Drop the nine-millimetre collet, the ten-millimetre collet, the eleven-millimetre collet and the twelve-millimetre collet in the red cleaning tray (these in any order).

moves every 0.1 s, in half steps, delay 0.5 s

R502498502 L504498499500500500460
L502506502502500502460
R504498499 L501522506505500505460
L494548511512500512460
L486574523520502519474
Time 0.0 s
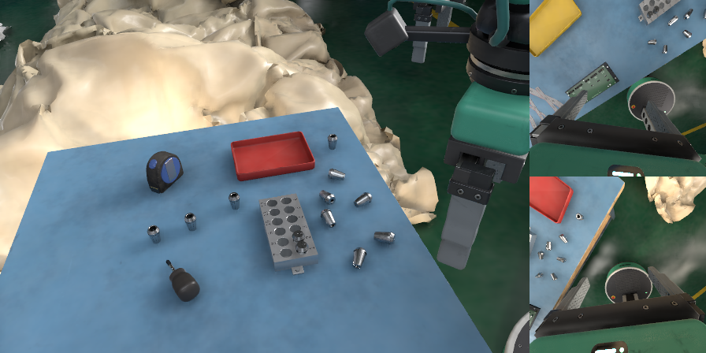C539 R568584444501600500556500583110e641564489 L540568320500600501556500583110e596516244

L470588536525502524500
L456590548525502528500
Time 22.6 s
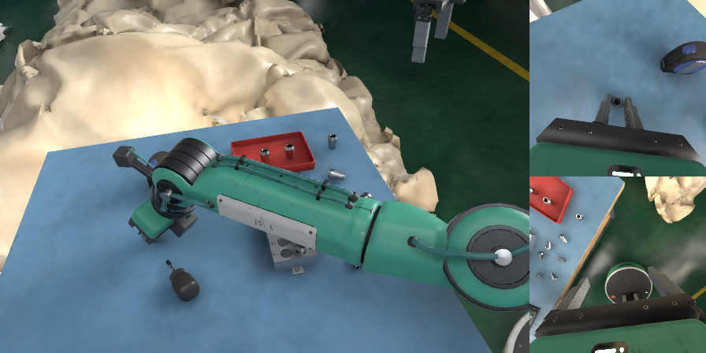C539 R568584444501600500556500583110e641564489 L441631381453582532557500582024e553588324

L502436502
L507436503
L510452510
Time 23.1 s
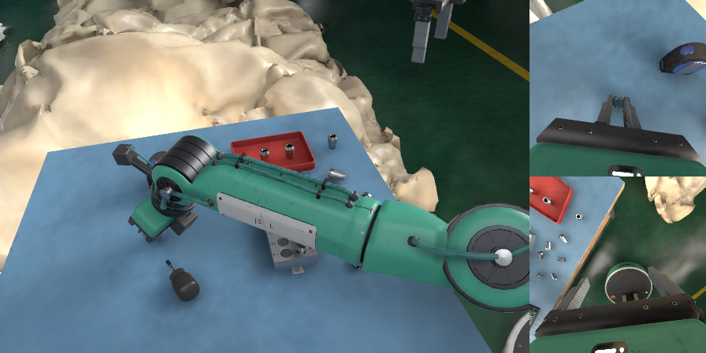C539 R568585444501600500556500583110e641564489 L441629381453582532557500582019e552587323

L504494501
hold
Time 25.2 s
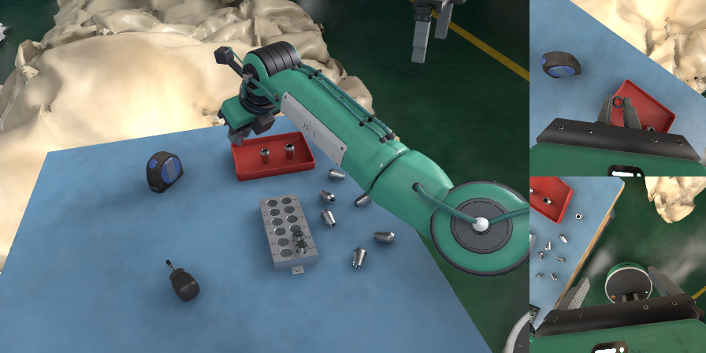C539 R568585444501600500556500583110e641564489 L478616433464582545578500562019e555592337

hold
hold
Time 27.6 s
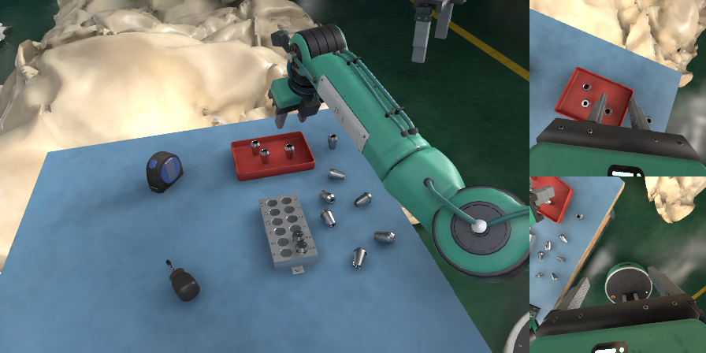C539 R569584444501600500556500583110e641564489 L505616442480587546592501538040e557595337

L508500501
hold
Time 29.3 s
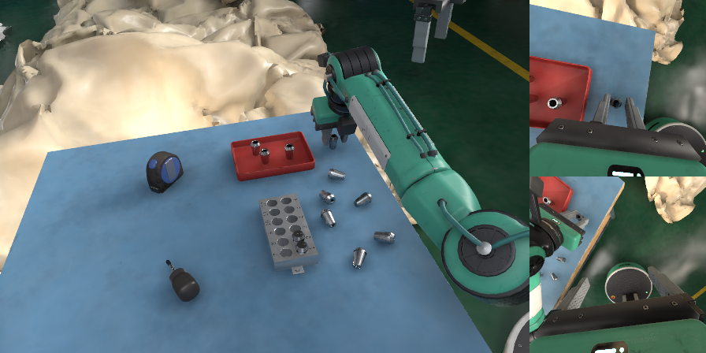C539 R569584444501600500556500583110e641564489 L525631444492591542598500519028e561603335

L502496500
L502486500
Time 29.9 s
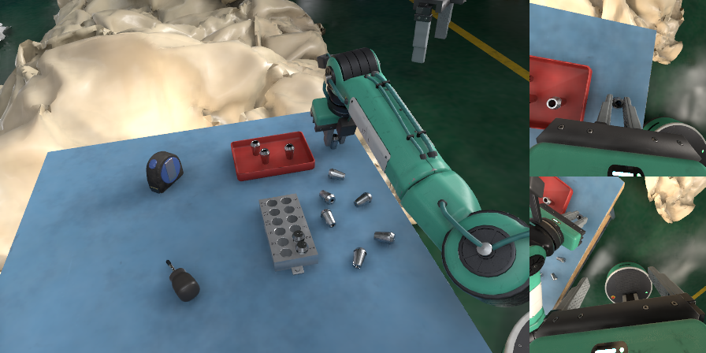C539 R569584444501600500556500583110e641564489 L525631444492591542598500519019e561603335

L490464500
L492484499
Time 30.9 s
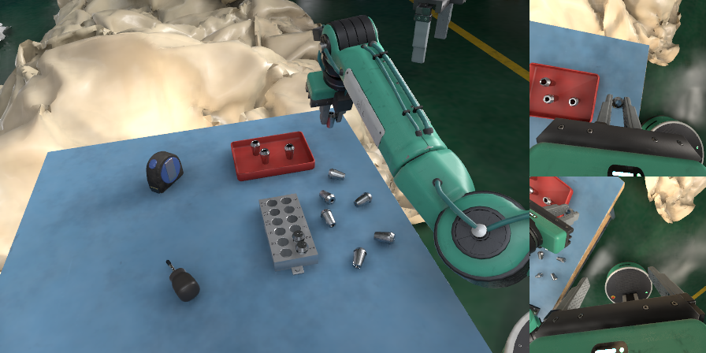C539 R568585444501600500556500583110e641564489 L523617444492591542598500519019e558597338

L421512500
L441530498
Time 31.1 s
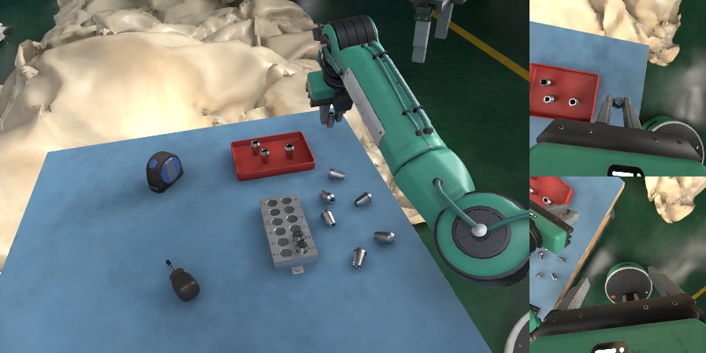C539 R569584444501600500556500583110e641564489 L523617444492591542598500519019e558597338

L467544500
L486546498
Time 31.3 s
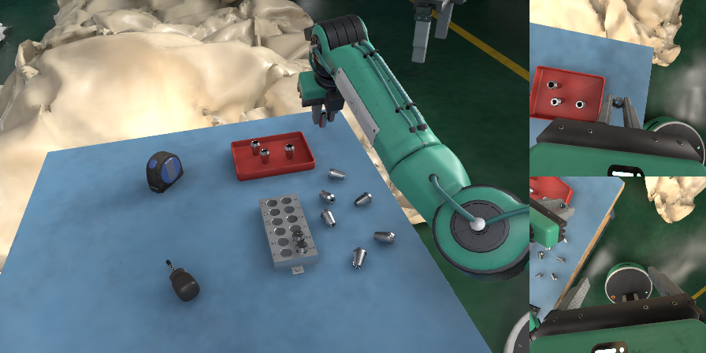C539 R569584444501600500556500583110e641564489 L518617444493591541598500518019e557595339

L498540498
L502528500
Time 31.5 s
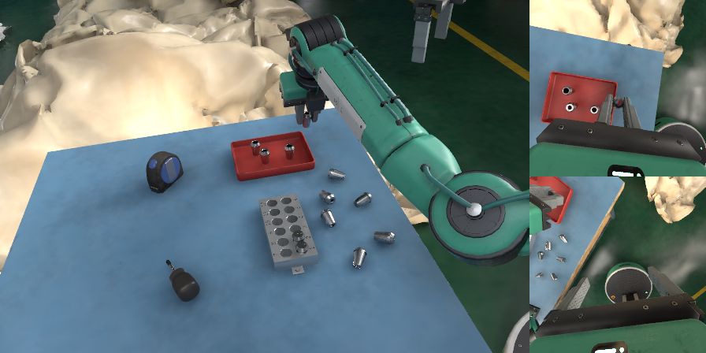C539 R568584444501600500556500583110e641564489 L509617444493591542598499518019e557592342

L504518499500500500516
hold
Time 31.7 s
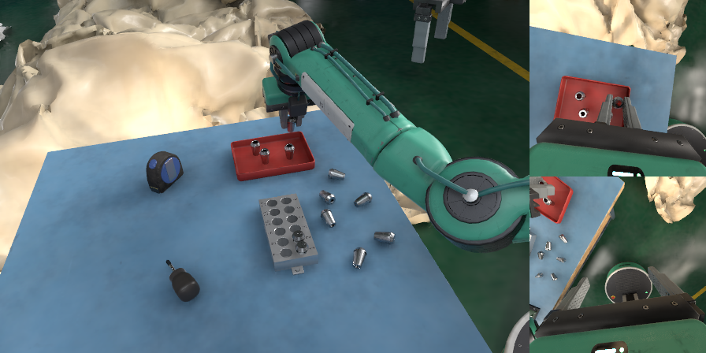C539 R568585444501600500556500583110e641564489 L502620444493591542598499518019e557590345

hold
hold
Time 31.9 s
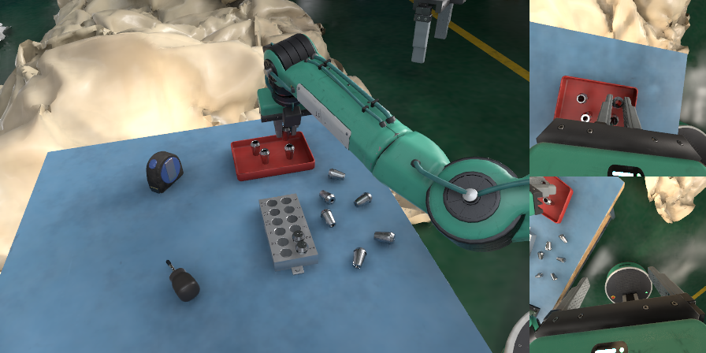C539 R568585444501600500556500583110e641564489 L500624444493591542598499518019e557592346

hold
hold
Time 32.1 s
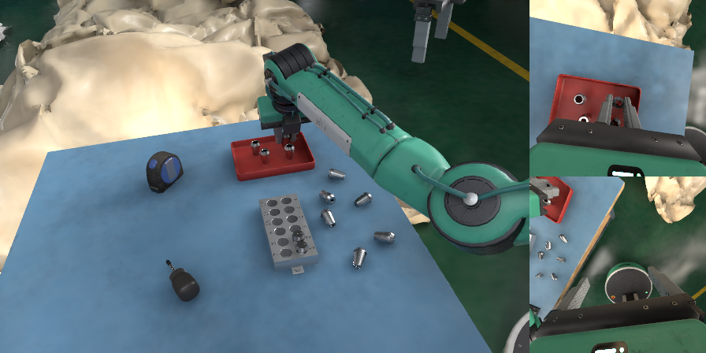C539 R569584444501600500556500583110e641564489 L500629444492591542598500519019e558593346

L502482500
L504460499500500502540e489478504
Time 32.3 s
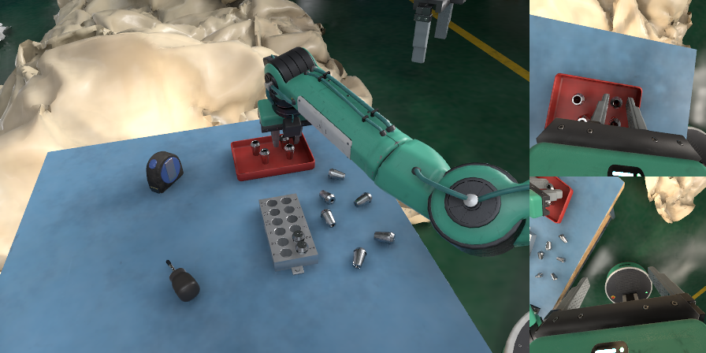C539 R568584444501600500556500583110e641564489 L500630444493591542598499519035e558594346

L508428497500500502540
L514408489500500500540
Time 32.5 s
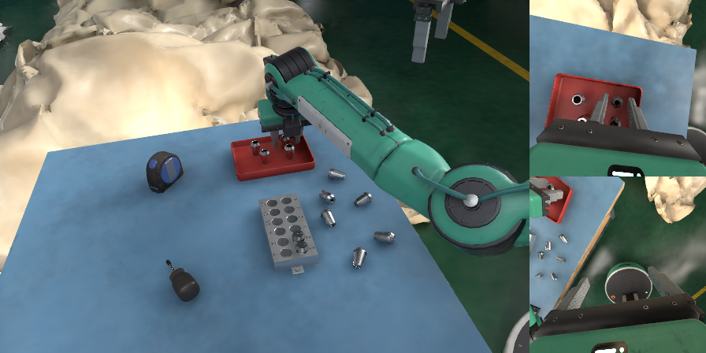C539 R569584444501600500556500583110e641564489 L500630444493591542598499519035e558594346

L532402476500500500540
L550410463500500500524
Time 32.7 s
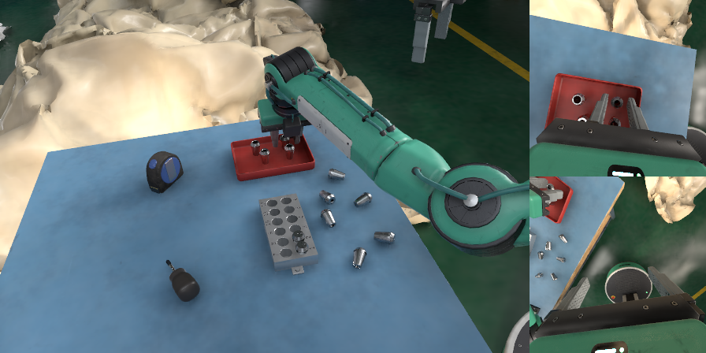C539 R569584444501600500556500583110e641564489 L500630444493591542598499519035e558594346

L559426455
L559442455
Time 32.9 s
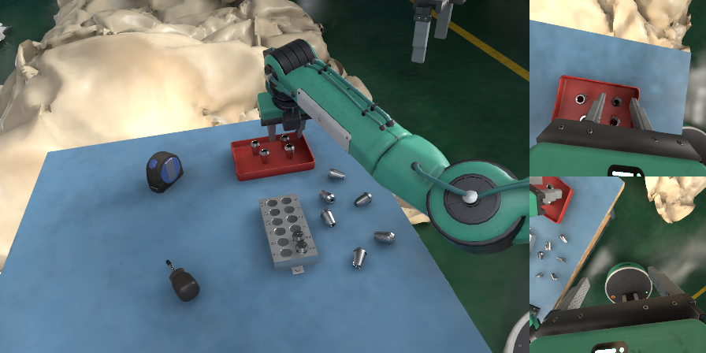C539 R568585444501600500556500583110e641564489 L500625444492590542598500519057e557592346

L549462465
L533476478
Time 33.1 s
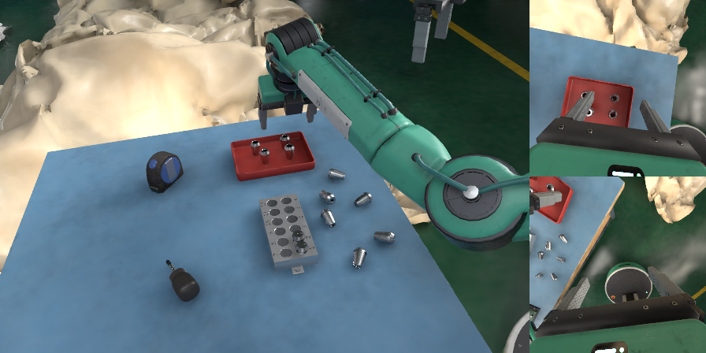C539 R568584444501600500556500583110e641564489 L501617443492590542598500519086e556589344

L517490491
hold
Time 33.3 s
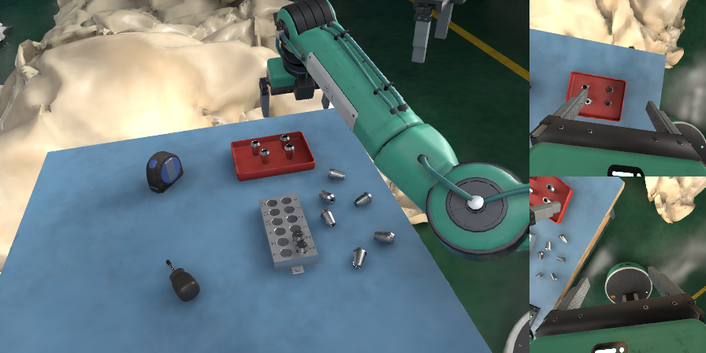C539 R569585444501600500556500583110e641564489 L507606438491590542598501519110e554588339

hold
hold
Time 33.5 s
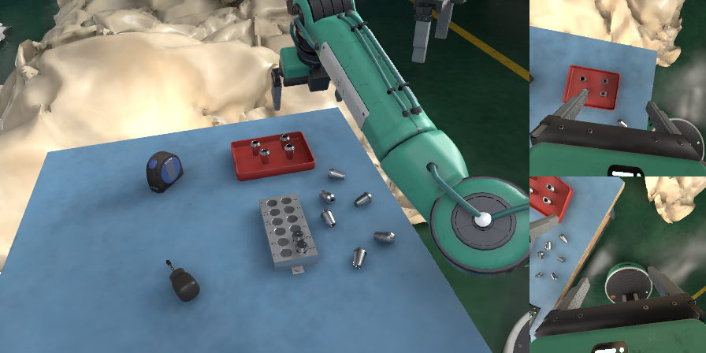C539 R569584444501600500556500583110e641564489 L513600434491590542598501519110e554588334

hold
hold
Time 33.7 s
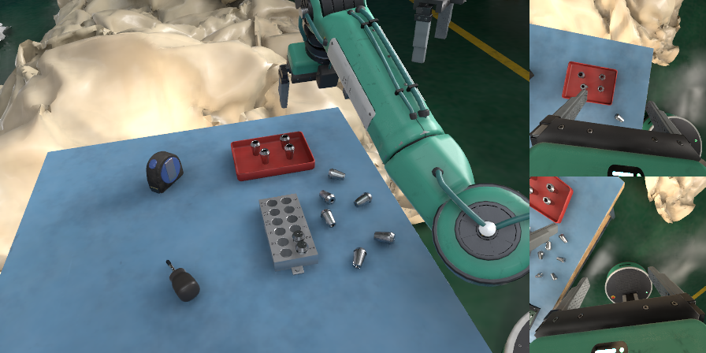C539 R569584444501600500556500583110e641564489 L515599432491590542598501519110e553588331

hold
L502496500
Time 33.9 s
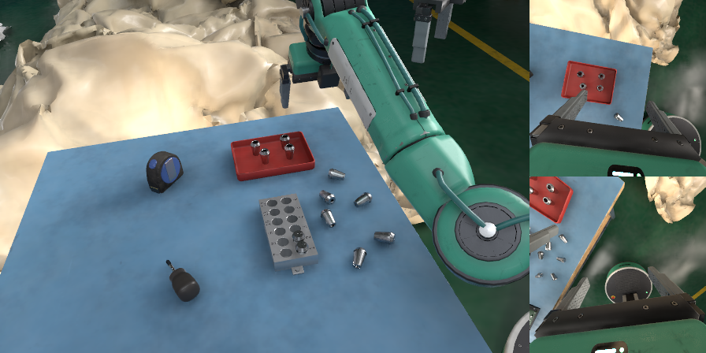C539 R568585444501600500556500583110e641564489 L515599432492590542598500519110e553588331

hold
hold
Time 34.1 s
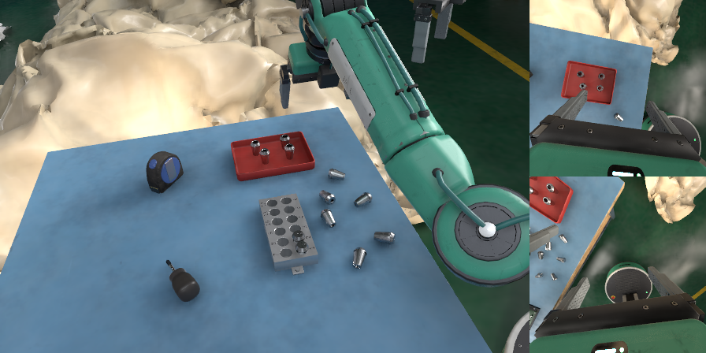C539 R568585444501600500556500583110e641564489 L515599432492590542598500519110e553588331

hold
hold
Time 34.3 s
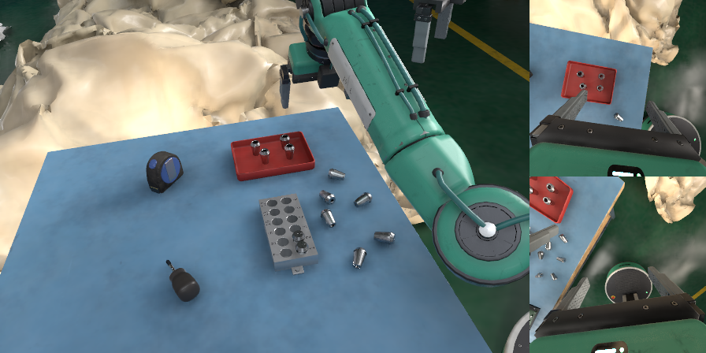C539 R568584444501600500556500583110e641564489 L515599432492590542598500519110e553588331

hold
hold
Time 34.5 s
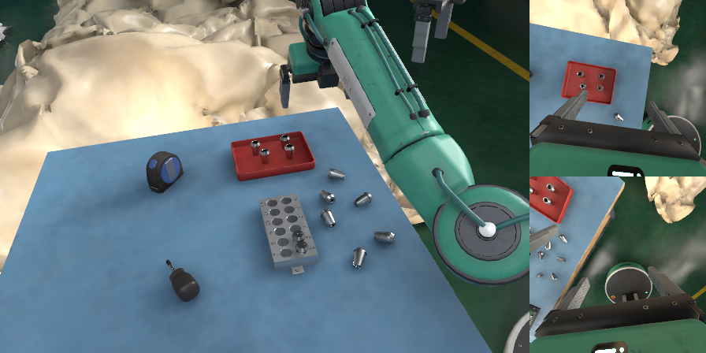C539 R568584444501600500556500583110e641564489 L515599432492590542598500518110e553588331

done
